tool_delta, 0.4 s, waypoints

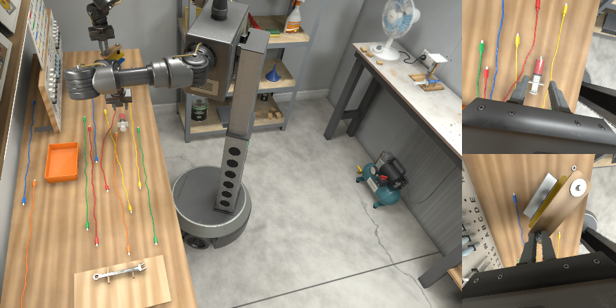R -520 986 1558, -1 100 0, 90 0 43, 12. L -388 1087 1257, -9 94 33, 97 0 25, 40. Base. Camera 2050, 9 73 68, 99 -12 0

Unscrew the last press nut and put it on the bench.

R499499500500500490515 L500500500 B500500500
